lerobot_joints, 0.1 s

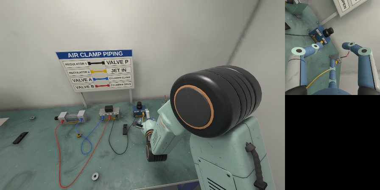R joints -22 23 141 23 -69 54, 503 118 1006, 97 0 -25, 13 -87 48, 60, tips 0 -38 147, 32 19 147, -33 19 147. Torso joints 260. Base. Head -7 38. Camera 59 199 1522, 79 -10 -61, -13 -99 0
{"j1.pos": -21.9, "j2.pos": 22.7, "j3.pos": 140.9, "j4.pos": 23.2, "j5.pos": -69.0, "j6.pos": 53.8, "grip.pos": 42, "thumb_x.pos": 0.0, "thumb_y.pos": -37.9, "thumb_z.pos": 146.7, "index_x.pos": 32.4, "index_y.pos": 18.7, "index_z.pos": 146.6, "middle_x.pos": -32.8, "middle_y.pos": 19.2, "middle_z.pos": 146.6, "t1.pos": 259.8, "forward.pos": 0.0, "left.pos": 0.0, "turn_left.pos": 0.0, "pan.pos": -7.4, "tilt.pos": 37.5}

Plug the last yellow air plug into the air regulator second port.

{"done": true}
